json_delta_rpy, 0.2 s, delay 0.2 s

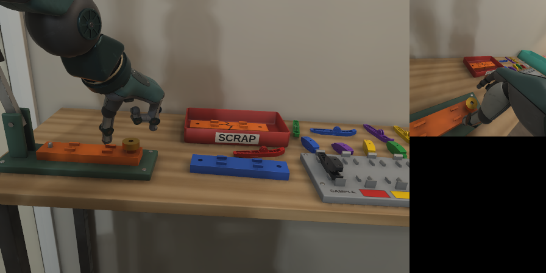R 517 -337 853, 35 14 -93, 41 -91 1, 48, tips 12 4 125, 16 90 127, 6 43 69. Camera -22 -330 1080, 89 -22 -40, -22 -97 5

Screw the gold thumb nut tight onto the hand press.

{"arm": {"position": {"x": -3.0, "y": 2.0, "z": 12.6}, "rotation": {"roll": -6.7, "pitch": -2.5, "yaw": 3.1}, "grip": 0.75}}
